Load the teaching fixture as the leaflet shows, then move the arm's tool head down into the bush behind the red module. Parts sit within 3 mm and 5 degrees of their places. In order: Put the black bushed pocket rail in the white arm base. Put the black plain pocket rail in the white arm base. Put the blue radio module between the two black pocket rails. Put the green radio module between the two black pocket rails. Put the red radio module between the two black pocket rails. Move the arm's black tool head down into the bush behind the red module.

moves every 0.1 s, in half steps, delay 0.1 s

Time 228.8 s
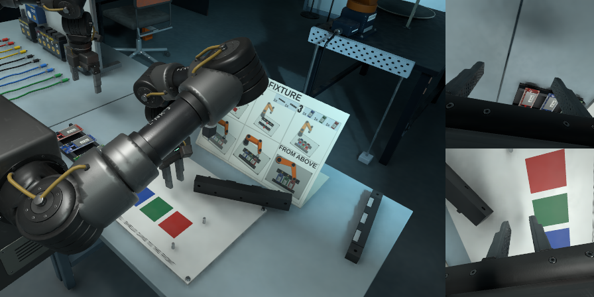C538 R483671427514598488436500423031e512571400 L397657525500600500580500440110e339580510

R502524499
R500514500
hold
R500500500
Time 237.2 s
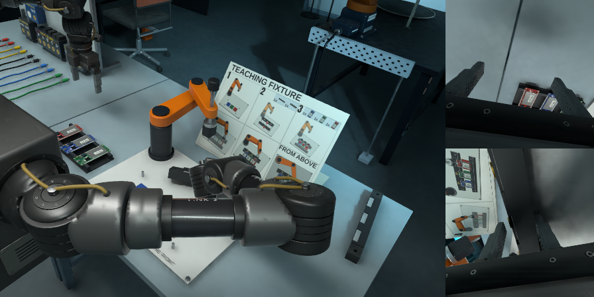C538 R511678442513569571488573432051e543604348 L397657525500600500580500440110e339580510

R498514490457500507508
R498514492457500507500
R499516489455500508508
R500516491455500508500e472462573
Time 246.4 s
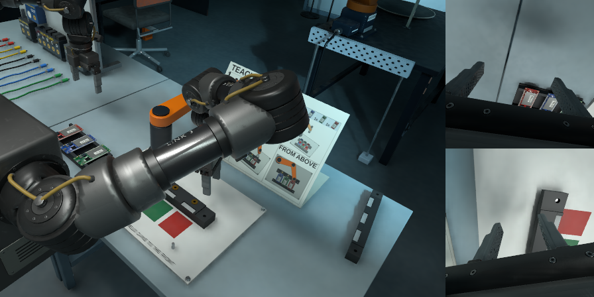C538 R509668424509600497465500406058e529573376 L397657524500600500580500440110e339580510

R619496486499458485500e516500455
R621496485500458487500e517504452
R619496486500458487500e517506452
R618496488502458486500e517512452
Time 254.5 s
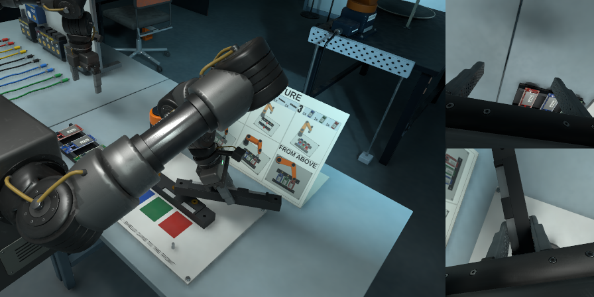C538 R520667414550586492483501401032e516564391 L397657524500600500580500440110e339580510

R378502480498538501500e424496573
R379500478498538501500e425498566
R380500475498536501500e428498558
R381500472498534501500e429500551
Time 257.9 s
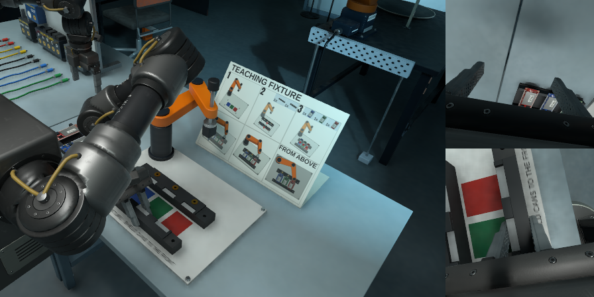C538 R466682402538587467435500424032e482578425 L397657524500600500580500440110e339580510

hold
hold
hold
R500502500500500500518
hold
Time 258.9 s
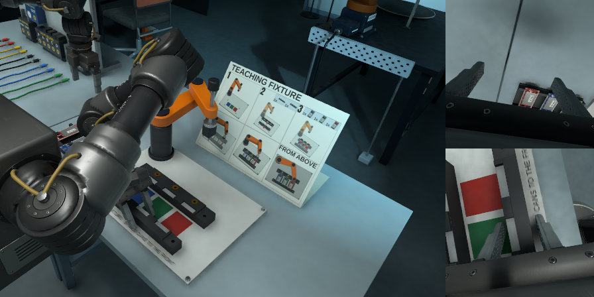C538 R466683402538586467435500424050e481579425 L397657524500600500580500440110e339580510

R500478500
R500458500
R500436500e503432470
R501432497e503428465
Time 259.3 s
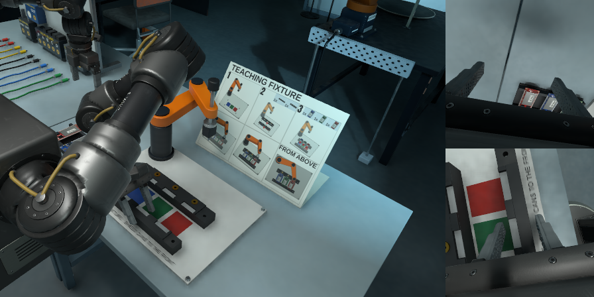C538 R466677403538587467435500424050e482575424 L397657525500600500580500440110e339580510

R499444498
R499466498
hold
hold
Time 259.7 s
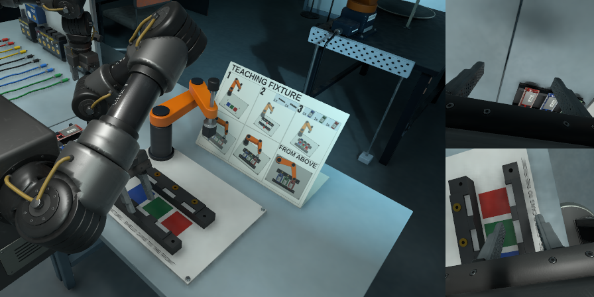C538 R466667402538587468435500424050e482563418 L397657524500600500580500440110e339580510

R500500500
hold
R500498500
R500492500e502492499 L500492500e500494500
R500480500e502480499 L500480500e500480500
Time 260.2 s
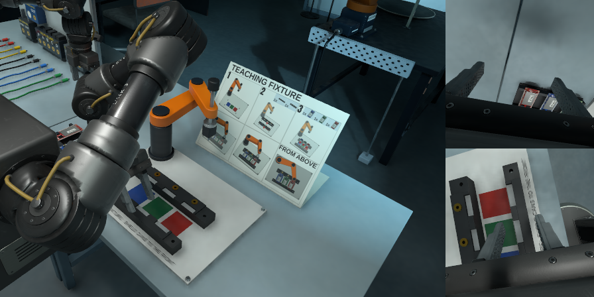C538 R466667402538586467435500424050e482563418 L397657524500600500580500440110e339580510

R502466499e502466499 L500466500e500466500
R501454497e501452497 L499452498e500456500
R499444498e501444493 L499442498e499450498
R500448500e501448493 L502446499e501452497
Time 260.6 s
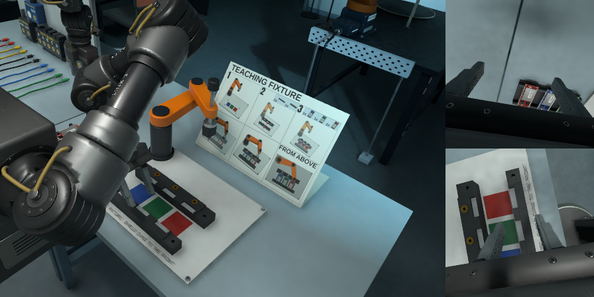C538 R466662402538586467435500424050e482557417 L397652525500600500580500440110e339574510

R500456500e501456497 L502456499e502458499
R500462500e501462502 L500464500e501460502
R500462500e501460502 L500462500e500460500
R500462500e501460502 L500462500e500460500
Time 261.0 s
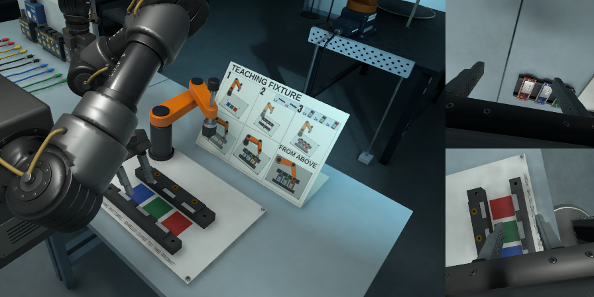C538 R466651402538587467435500424050e482547416 L397641524500600500580500440110e339565510

R500460500e500460500 L499458498e500460500
R500458500e502458499 L499458498e500460500
R500458500e502458499 L500458500e500460500
R500460500e500460500 L500460500e500460500
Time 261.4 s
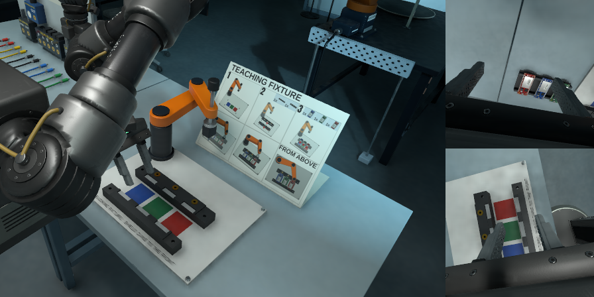C538 R466644402538586467435500424050e482539416 L397634524500600500580500440110e339557510

R500462500e501462502 L500462500e500460500
R500462500e501460502 L500460500e500460500
R499466498e500464504 L502466499e501462502
R499476498e499474507 L502476499e501470502
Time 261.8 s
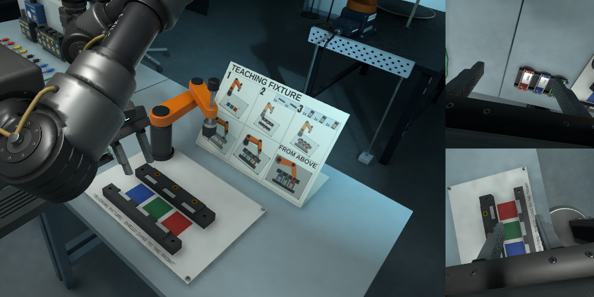C538 R466635402538586467435500424050e482531417 L397625525500600500580500440110e339548510

Re501488506
hold
hold
hold
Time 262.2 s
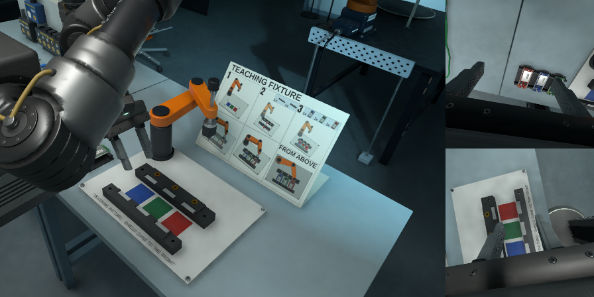C538 R466633402538587467435500424050e482528418 L397622524500600500580500440110e340545510

hold
hold
B498500495
B494500484
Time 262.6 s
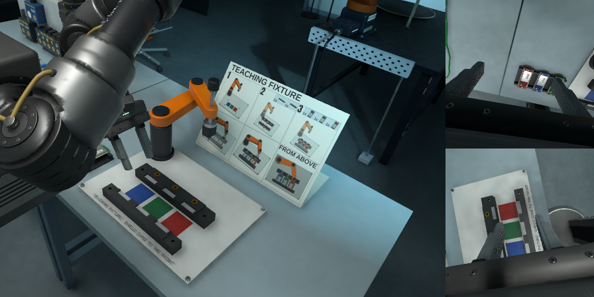C538 R466632402538587467435500424050e482528418 L397622524500600500580500440110e339545510

L499498498 B488500468
R502498495 L502496495 B483501453
B479501439
L505496493 B475502430
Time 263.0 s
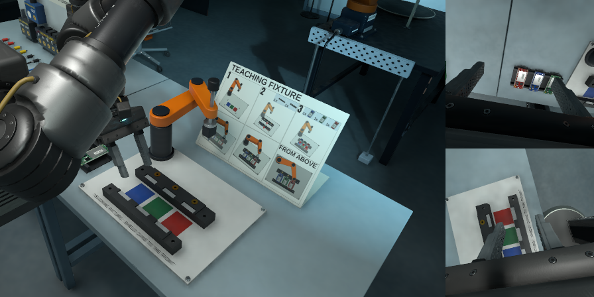C538 R465632393536586464429500429050e483528407 L406622520500600500575500434110e347545510

B473502425
R499500498 B472502422
L498500501 B472502421
B473502426
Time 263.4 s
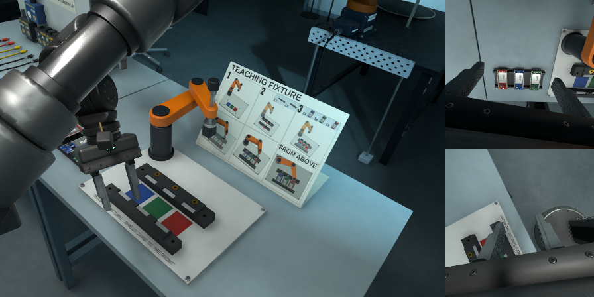C538 R462632368528587458416500445050e482528378 L430622504500600500560500420110e371545506

B476502432
B480502444
R500500503 L500500503 B485501458
L498502506 B490501475
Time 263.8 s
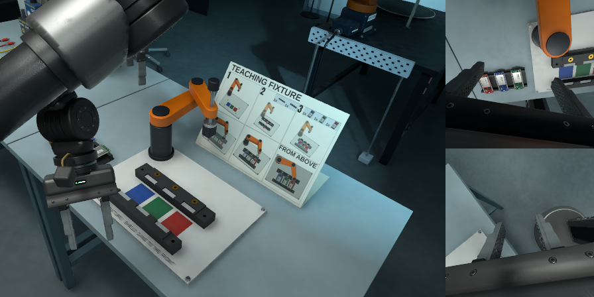C538 R454632345519587454407500462050e476528351 L450622484500600500544500410110e392545499

L497502508 B495501489
R500498507 L495502507
hold
R502500501
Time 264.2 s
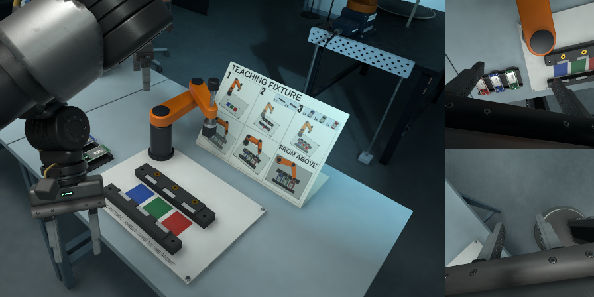C538 R451632340517587453406500467050e473528345 L453622480500600500539500408110e396545497

hold
hold
hold
hold
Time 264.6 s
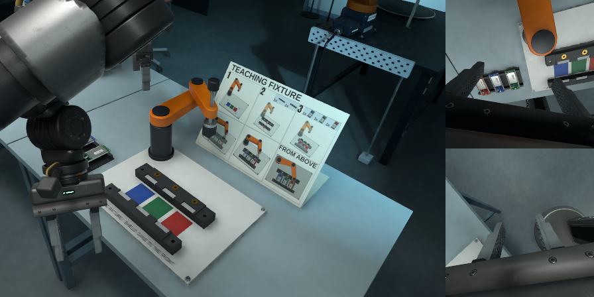C538 R451632340517586453406500467050e473528345 L453622480500600500539500408110e395545497

L490508500500514500460e492494501 B500500500
L480520498500532500460e482488505
L461536497500560500460e471478507
L445550496500582500500e461488514
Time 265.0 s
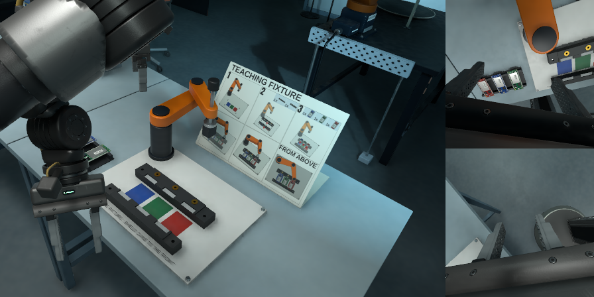C538 R451632341517586453406500467050e473528345 L451624480500600500530500405110e394544497

L432562496500598500500e455508522
L427566496500604500500e455526527
L429568494499606502462e456530528
L427568493499608502500e457534526
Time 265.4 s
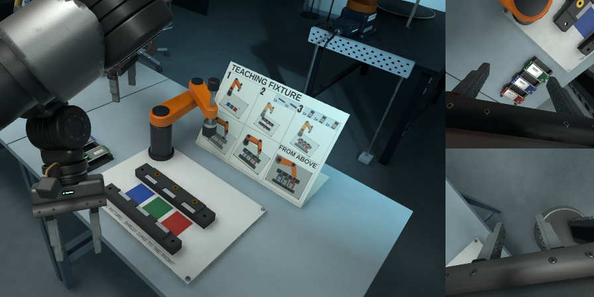C538 R451632340517586453406500467050e473528345 L439635479500600500467501405086e386544501

L425568492500608500500e457550526
L425568492500610500500e449562531
L422570492500610500500e450560526
L426568495500608500500e451562522
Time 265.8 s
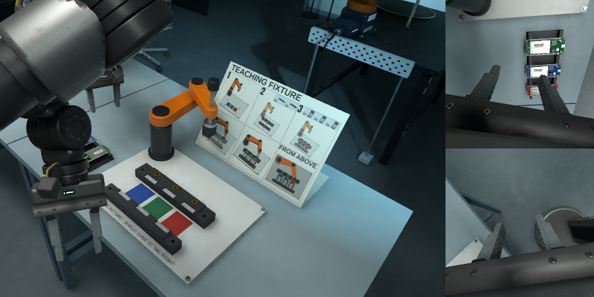C538 R451632340517587453406500467050e473528345 L424649478500600500411500454063e377554506

L424568494500608500500e449562518
L425568492500608500500
L432570492500600500500
L443570494500584500500e457562509
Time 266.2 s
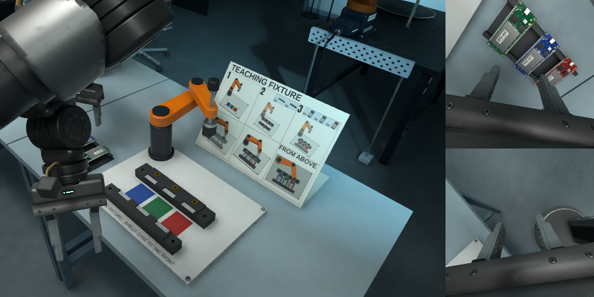C538 R451632341517586453406500467050e473528345 L409663477500600500404500526063e367566510

L465560498500550500500e472554502
L484546499500522500500
L498524499
hold
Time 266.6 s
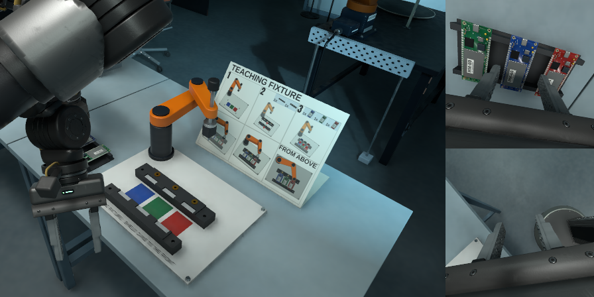C538 R451632341517586453406500467050e473528345 L401675476500600500421500562063e361576511

hold
L500498500
hold
L503508500
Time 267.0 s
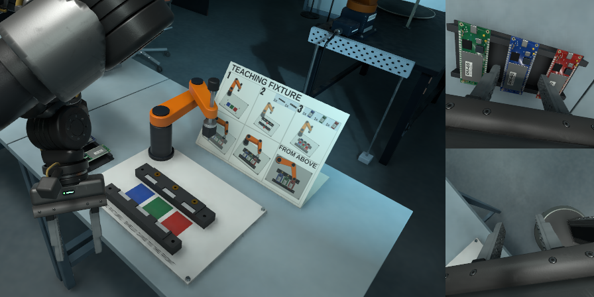C538 R451632340517586453406500467050e473528345 L401677476500600500422500562063e362576511

L508522499500504500500
L509534497500506500500
L506536499
L503530500
